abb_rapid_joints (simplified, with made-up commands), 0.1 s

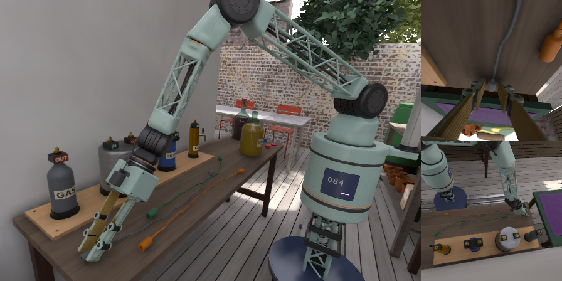R joints 41 63 94 -64 -24 -147, 864 -562 749, 63 -6 -77, 9 100 0, 35. Torso joints 145. Base. Camera 1117 -69 1208, -83 -48 -27, -52 85 7
MoveAbsJ [41.1,63.1,94.1,-64.3,-24.4,-146.9], v10, fine, tool0;
g_MoveTo 35.4;
Set_torso [144.6];
Set_base [0.0,0.0,0.0];

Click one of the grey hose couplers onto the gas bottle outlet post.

g_MoveTo 1.5;
Set_base [-0.2,0.0,0.0];
